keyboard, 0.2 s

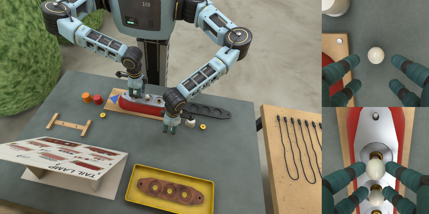R -104 638 481, 0 100 0, 21 0 98, 22, tips 18 -19 131, 19 20 131, -19 17 130, -19 -17 130. L 55 689 325, 0 100 0, -21 0 -98, 38, tips 19 27 131, 19 -27 131, -19 -27 131, -19 27 131. Base. Camera 1570, 1 85 53, 100 -1 0

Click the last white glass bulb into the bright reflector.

R> a2 x15 L> a2
